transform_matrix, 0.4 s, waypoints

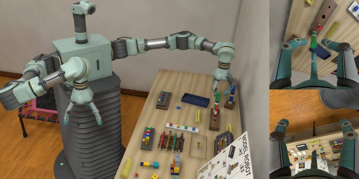R 424 -156 215, 0 0 -100, 0 100 0, 142, tips 0 -82 147, 71 41 147, -71 41 147. L 503 575 155, 0 0 -100, 25 -97 0, 47, tips 0 31 146, 27 -16 146, -27 -16 146. Base. Camera 1360 -449 944, -73 43 -53, 50 87 1
right matrix: -1.000 0.001 -0.003 0.424 0.001 1.000 0.000 -0.156 0.003 0.000 -1.000 0.215; gripper: 0.142; thumb: 0.000 -0.082 0.147; index: 0.071 0.041 0.147; middle: -0.071 0.041 0.147
left matrix: 0.967 0.254 0.003 0.503 0.254 -0.967 -0.002 0.575 0.002 0.002 -1.000 0.155; gripper: 0.047; thumb: 0.000 0.031 0.146; index: 0.027 -0.016 0.146; middle: -0.027 -0.016 0.146
base: 0.000 0.000 0.000

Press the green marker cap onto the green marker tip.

right matrix: -1.000 0.001 -0.002 0.425 0.001 1.000 0.001 -0.156 0.002 0.001 -1.000 0.215
left matrix: 0.967 0.255 0.002 0.477 0.255 -0.967 -0.002 0.555 0.001 0.003 -1.000 0.224; gripper: 0.049; thumb: 0.000 0.033 0.146; index: 0.028 -0.017 0.147; middle: -0.029 -0.017 0.146
